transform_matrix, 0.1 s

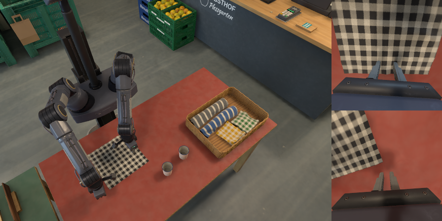R 617 -290 45, 0 0 -100, 98 -19 0, 16. L 474 -35 13, 0 0 -100, -100 -1 0, 36. Base. Camera 1092 -213 1216, -48 34 -80, 59 81 -1
right matrix: 0.191 0.982 0.000 0.617 0.982 -0.191 -0.001 -0.290 -0.001 0.000 -1.000 0.045; gripper: 0.016
left matrix: 0.013 -1.000 -0.001 0.474 -1.000 -0.013 0.000 -0.035 0.000 0.001 -1.000 0.013; gripper: 0.036
base: 0.000 0.000 0.000

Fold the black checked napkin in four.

right matrix: 0.153 0.988 -0.001 0.614 0.988 -0.153 0.000 -0.292 0.000 -0.001 -1.000 0.058
left matrix: 0.013 -1.000 -0.004 0.473 -1.000 -0.013 -0.001 -0.035 0.001 0.004 -1.000 0.010
